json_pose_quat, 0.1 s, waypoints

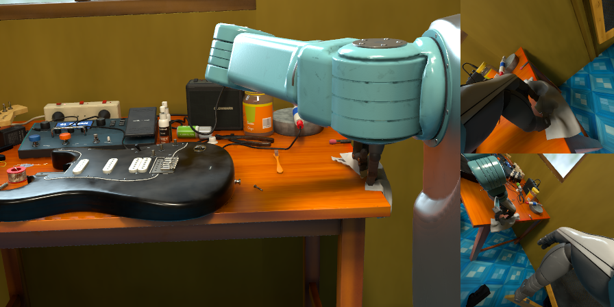R 520 -120 200, 0 0 -100, 91 42 0, 96, tips 15 -12 123, 21 106 124, 4 106 125. L 625 129 15, 1 0 -100, -100 -6 -1, 25, tips 14 -19 124, 15 -75 125, 7 -44 73. Camera -482 396 453, 94 0 -33, -1 -100 -4
{"right": {"position": [0.520, -0.120, 0.200], "rotation": [0.002, 0.537, 0.844, 0.000], "gripper": 0.096, "thumb": [0.015, -0.012, 0.123], "index": [0.021, 0.106, 0.124], "middle": [0.004, 0.106, 0.125]}, "left": {"position": [0.625, 0.129, 0.015], "rotation": [0.003, -0.729, 0.685, -0.001], "gripper": 0.025, "thumb": [0.014, -0.019, 0.124], "index": [0.015, -0.075, 0.125], "middle": [0.007, -0.044, 0.073]}}

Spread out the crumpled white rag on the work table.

{"right": {"rotation": [0.002, 0.540, 0.842, 0.000]}, "left": {"position": [0.619, 0.129, 0.011], "rotation": [0.002, -0.724, 0.690, -0.001], "gripper": 0.031, "thumb": [0.015, -0.013, 0.125], "index": [0.015, -0.080, 0.126]}}
